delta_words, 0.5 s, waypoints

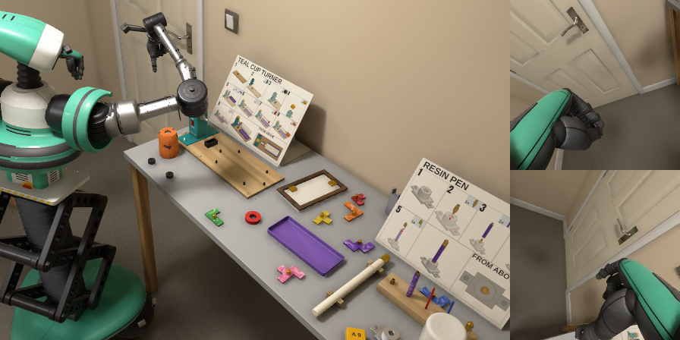R -331 782 1654, 0 100 0, -15 0 99, 56, tips 15 0 124, 16 99 125, 6 43 74, -10 40 66, -21 39 60. L -655 884 1706, 0 100 1, -50 1 -87, 0, tips 14 -45 124, 21 -54 126, 4 -53 125, -13 -51 122, -27 -53 109. Base. Camera 1068, 4 61 79, 100 -6 0

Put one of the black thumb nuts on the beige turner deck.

R left 32 down 68 near 52 ccw 35 close 28t500517500i500476500m500500500r500501500l500501500 L right 0t501497500i500502499m500501499r500500500l500500500 B500500500
